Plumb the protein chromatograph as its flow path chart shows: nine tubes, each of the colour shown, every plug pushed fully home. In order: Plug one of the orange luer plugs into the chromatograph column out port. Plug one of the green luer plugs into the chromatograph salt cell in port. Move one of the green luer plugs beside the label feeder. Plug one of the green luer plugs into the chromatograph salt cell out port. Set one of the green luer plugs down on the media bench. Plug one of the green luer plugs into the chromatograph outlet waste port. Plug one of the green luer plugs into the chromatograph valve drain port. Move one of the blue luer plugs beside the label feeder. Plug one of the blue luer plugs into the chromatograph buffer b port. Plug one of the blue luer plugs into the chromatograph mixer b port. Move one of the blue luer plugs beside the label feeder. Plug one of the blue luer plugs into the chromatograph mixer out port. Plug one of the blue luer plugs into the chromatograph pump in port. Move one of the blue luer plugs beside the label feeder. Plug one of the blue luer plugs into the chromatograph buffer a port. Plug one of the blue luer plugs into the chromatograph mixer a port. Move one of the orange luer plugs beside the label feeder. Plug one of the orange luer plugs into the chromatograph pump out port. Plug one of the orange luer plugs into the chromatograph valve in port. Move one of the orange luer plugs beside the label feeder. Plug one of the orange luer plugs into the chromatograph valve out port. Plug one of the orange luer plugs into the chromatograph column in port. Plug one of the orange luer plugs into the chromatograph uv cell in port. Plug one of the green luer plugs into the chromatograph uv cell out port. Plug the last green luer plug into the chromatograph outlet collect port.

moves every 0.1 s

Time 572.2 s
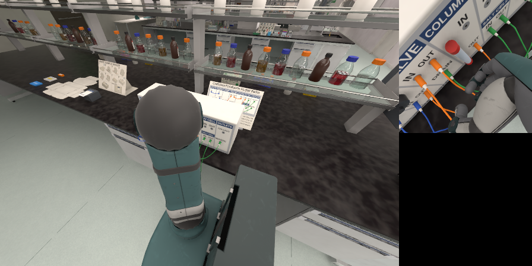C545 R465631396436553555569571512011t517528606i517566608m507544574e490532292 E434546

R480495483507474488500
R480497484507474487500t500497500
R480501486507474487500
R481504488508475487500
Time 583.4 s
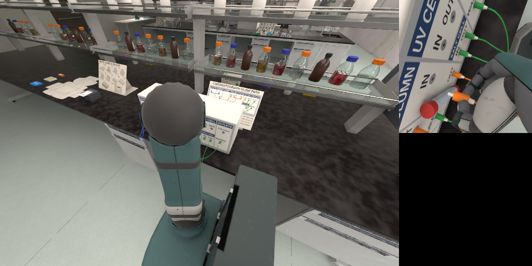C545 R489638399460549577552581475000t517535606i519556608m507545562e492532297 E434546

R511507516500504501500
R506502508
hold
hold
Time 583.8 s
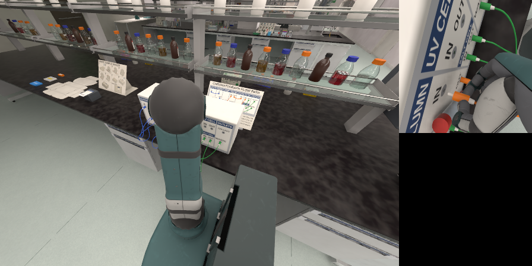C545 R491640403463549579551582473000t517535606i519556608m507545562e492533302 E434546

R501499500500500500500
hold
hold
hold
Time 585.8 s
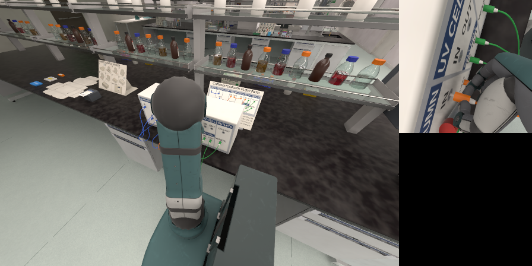C545 R493641405464551578551581471000t516535605i519556608m507545562e493534304 E434546

R501499506
R501500507
R502500508500499500500
R502499509
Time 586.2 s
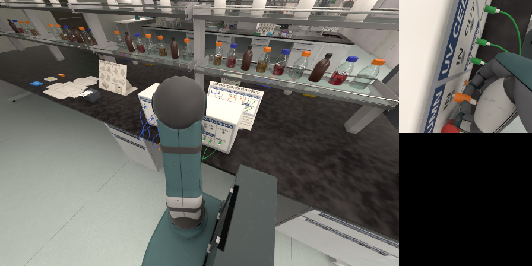C545 R494641407464551578551581471000t515536605i519556608m507545562e493534306 E434546

R502499509500500500500
hold
hold
hold
R500499504500499500500
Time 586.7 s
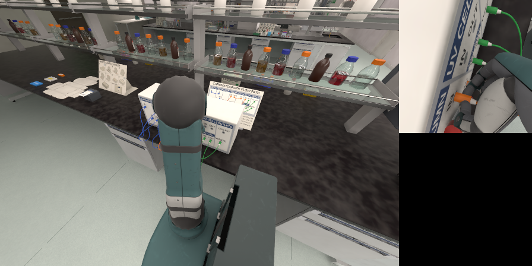C545 R494641407464551578551581471000t515535605i519556608m507545562e493534306 E434546

R500499501t505514493i503486492
Rt502505498i501495498
Rt500499500i500501500
Rt499497500i500503500
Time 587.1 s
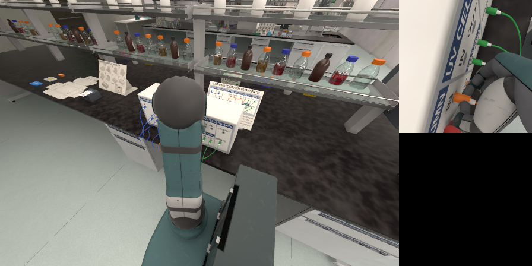C545 R494640407464551578551581471001t515535606i518557608m507545562e493534305 E434546

R499500502t499495499i499504499
Rt501492501i499508499m500499505
R498500500t502494501i499508499m500499506
Rt502498501i499504500m500501507
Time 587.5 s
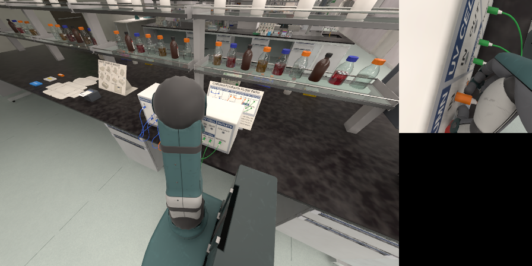C545 R494640407463551578551581471012t515527606i518565607m507544566e493534305 E434546

Rt502501500m500500506
Rm500500505
Rm500499504
R500499496
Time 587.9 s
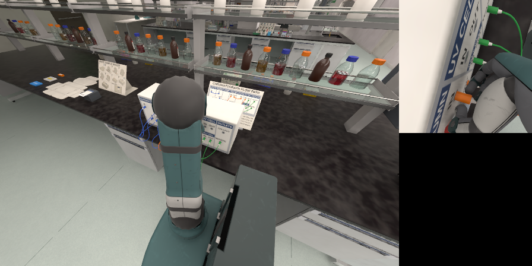C545 R494640407463551578551581471012t517528606i517566608m507544573e493534305 E434546

R501497492m499500502
R502493484
R501489476
R492484473501495498500
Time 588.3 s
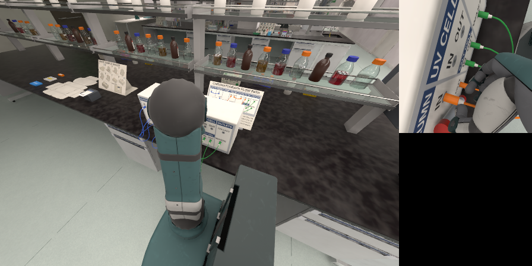C545 R494638400464551578551581471011t517528606i517566608m506544574e492532298 E434546

R480481475503489497500
R471480479503486496500
R468481483503484496500
R469484488504483495500
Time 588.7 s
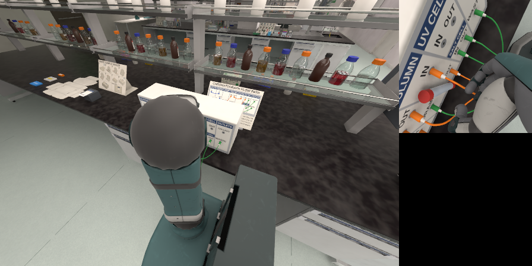C545 R484629391452550572560579485011t517528606i517566608m506544574e492531283 E434546

R470488492504482494500
R473492495504482494500
R475494497505483494500
R477497499505484494500
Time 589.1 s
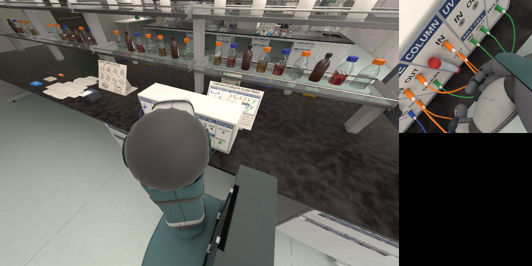C545 R473625388440551562568573507011t517528606i517566608m506544574e493531277 E434546

R479498501505484493500
R480500503505484493500
R481501504506484493500
R482502504506484492500
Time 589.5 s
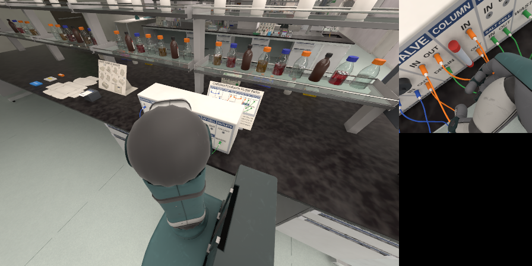C545 R464625389432553551571564529011t517528606i517566608m506544574e493531279 E434546

R483502505506485492500
R484503506506485492500
R484504506506485491500
R484504506506485491500
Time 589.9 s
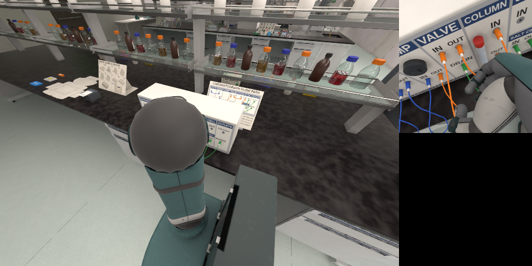C545 R458627390429558539570551550011t517528606i517566608m506544574e492531284 E434546

R484504506506485491500
R485504507507486491500
R485504507507486491500
R484504507507486491500
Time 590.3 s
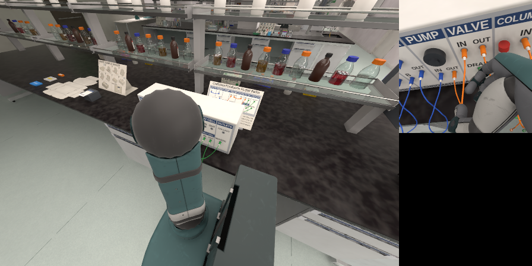C545 R451629393430565530562537569011t517528606i517566608m506544574e490531289 E434546

R484505506507486491500
R484505506507486491500
R484504506507486491500
R484504506507487491500
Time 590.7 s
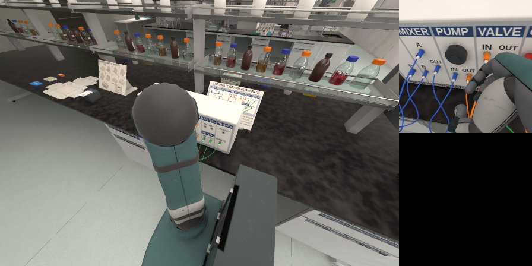C545 R445631396434571522550521584011t517528606i517566608m506544574e488532295 E434546

R485504506508487491500
R485504506507487491500
R486503505507488492500
R489503504506491493500
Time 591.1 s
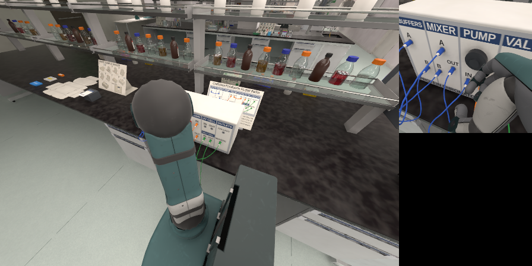C545 R439633398440578518535505593011t517528606i517566608m506544574e486533300 E434546

R491502503504493495500
hold
hold
hold
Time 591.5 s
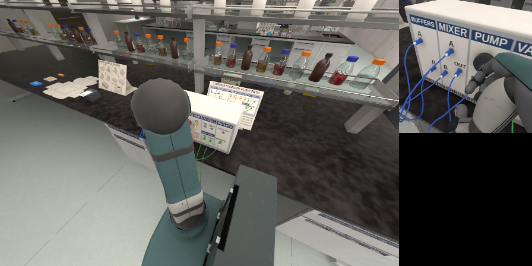C545 R437634399442580517530500596011t517528606i517566608m506544574e485533301 E434546

R500500500 B499500500
B493500500
B480500498
B466500496
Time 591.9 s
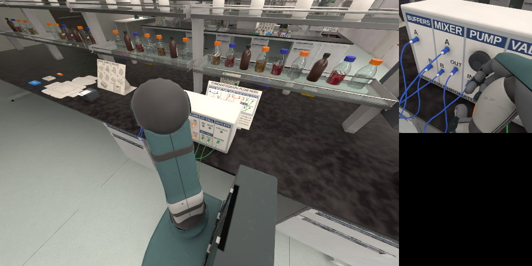C545 R437634399443580517530501595011t517528606i517566608m506544574e484533302 E434546

B454500495
B445500494
B440500493
B438501492
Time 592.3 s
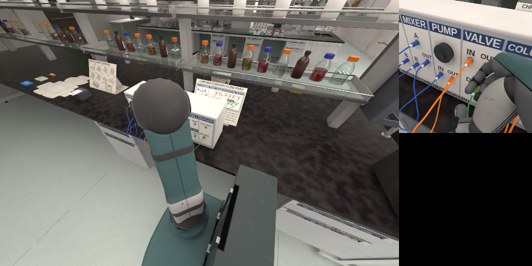C545 R437634399442580517530501595011t517528606i517566608m506544574e482533303 E434546

B440501492
B446500494
B455500497
B466500496
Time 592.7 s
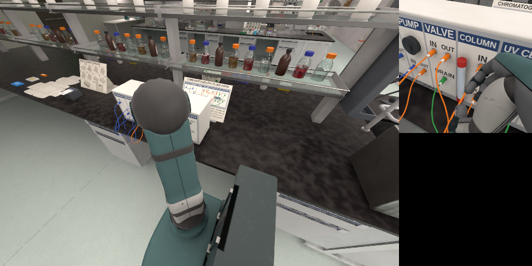C545 R436633399442580517530501596011t517528606i517566608m506544574e483533302 E434546

B480500497
hold
hold
hold
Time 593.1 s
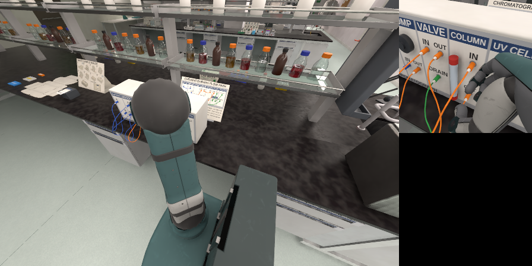C545 R437634399442580517530501595011t517528606i517566608m506544574e485533301 E434546

hold
R496507497502495496500
R488517494505489492500
R483525491508484488500
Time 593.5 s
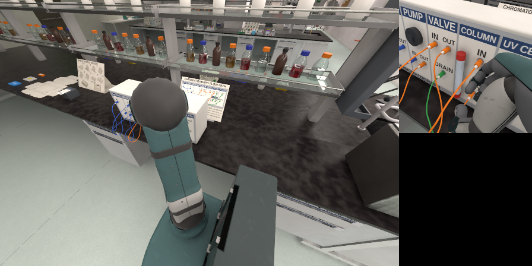C545 R435637398446582516522496597011t517528606i517566608m506544574e484534304 E434546

R481529488509481486500
R479532487510480484500
R477533487511479484500
R476534486512479484500
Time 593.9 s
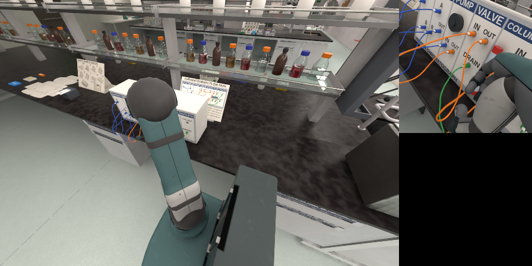C545 R426653392463592516486478596011t517528606i517566608m506544574e477538313 E434546

R477534485512479484500t500497500i500503500
R479536486512479484500
R481539487513480485500
R485544487514480485500
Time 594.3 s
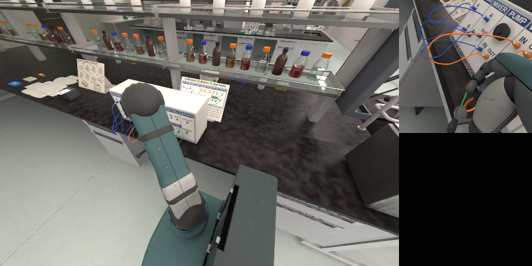C545 R419666387478595523455469584015t517526606i517569608m506544574e466545323 E434546

R489548488514481484500
R494551491514483484500
R499554494514485485500
R503555495514486486500
